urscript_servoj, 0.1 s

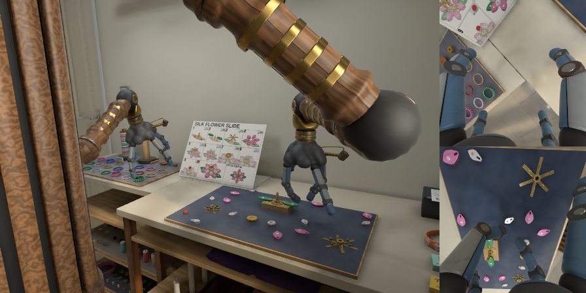R joints 73 50 -101 108 49 -93 -100, 570 -323 109, 1 1 -100, -73 68 0, 21, tips 0 -20 179, 146 0 157, 0 20 179, -142 0 161. L joints 6 0 10 120 6 -100 76, 582 354 144, 34 0 -94, 0 -100 0, 195, tips 0 110 179, 110 0 179, 0 -110 179, -110 0 179. Torso joints 492. Base. Camera -298 -603 470, 81 55 -21, 55 -83 -4
servoj([1.2785, 0.8663, -1.7591, 1.8849, 0.8478, -1.6210, -1.7377]) # right
rq_move(228) # right
set_thumb([0.000, -0.020, 0.179]) # right
set_index([0.146, 0.000, 0.157]) # right
set_middle([0.000, 0.020, 0.179]) # right
set_ring([-0.142, 0.000, 0.161]) # right
servoj([0.1073, -0.0052, 0.1671, 2.0957, 0.0963, -1.7506, 1.3289]) # left
rq_move(0) # left
set_thumb([0.000, 0.110, 0.179]) # left
set_index([0.110, 0.000, 0.179]) # left
set_middle([0.000, -0.110, 0.179]) # left
set_ring([-0.110, 0.000, 0.179]) # left
set_torso([0.492])
set_base([0.000, 0.000, 0.0000])

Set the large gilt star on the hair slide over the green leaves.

servoj([1.4000, 0.8625, -1.7817, 1.9111, 0.8349, -1.6353, -1.6775]) # right
rq_move(227) # right
set_thumb([0.000, -0.021, 0.179]) # right
set_index([0.146, 0.000, 0.158]) # right
set_ring([-0.146, 0.000, 0.158]) # right
servoj([0.1068, -0.0051, 0.1665, 2.0954, 0.0946, -1.7503, 1.3295]) # left
set_base([0.000, 0.000, -0.0002])
